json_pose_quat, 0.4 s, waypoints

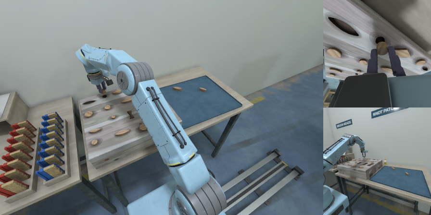R 706 162 150, 1 1 -100, 71 -71 0, 23. Base. Camera 13 148 629, 63 -32 -71, -45 -89 0
{"arm": {"position": [0.706, 0.162, 0.150], "rotation": [0.001, -0.924, -0.382, -0.007], "gripper": 0.023}, "base": [0.000, 0.000, 0.000]}

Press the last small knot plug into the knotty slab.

{"arm": {"position": [0.703, 0.162, 0.128], "rotation": [0.027, -0.921, -0.381, -0.075], "gripper": 0.000}}
